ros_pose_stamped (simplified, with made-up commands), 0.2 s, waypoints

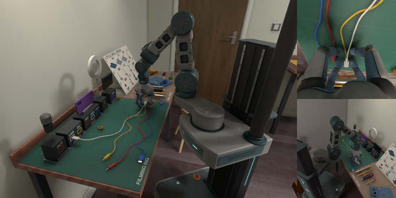R 260 -345 824, -7 -14 -99, 31 -94 11, 38, tips 0 -28 157, 28 0 157, 0 29 157, -29 0 157. Base. Camera 551 588 1361, -29 -84 -46, -95 32 0
pose: {position: {x: 0.2599, y: -0.3451, z: 0.8239}, orientation: {x: 0.985, y: 0.154, z: -0.043, w: 0.063}}
gripper: {position: 0.0380}
thumb: {thumb_x: 0.0000, thumb_y: -0.0283, thumb_z: 0.1573}
index: {index_x: 0.0282, index_y: 0.0000, index_z: 0.1575}
middle: {middle_x: 0.0000, middle_y: 0.0287, middle_z: 0.1572}
ring: {ring_x: -0.0286, ring_y: 0.0000, ring_z: 0.1574}
base: {forward: 0.0000, left: 0.0000, turn_left: 0.000}

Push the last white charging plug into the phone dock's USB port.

pose: {position: {x: 0.2599, y: -0.3451, z: 0.8238}, orientation: {x: 0.985, y: 0.153, z: -0.044, w: 0.062}}
gripper: {position: 0.0381}
thumb: {thumb_x: 0.0000, thumb_y: -0.0284, thumb_z: 0.1573}
index: {index_x: 0.0281, index_y: 0.0000, index_z: 0.1574}
middle: {middle_x: 0.0000, middle_y: 0.0289, middle_z: 0.1572}
ring: {ring_x: -0.0288, ring_y: 0.0000, ring_z: 0.1573}
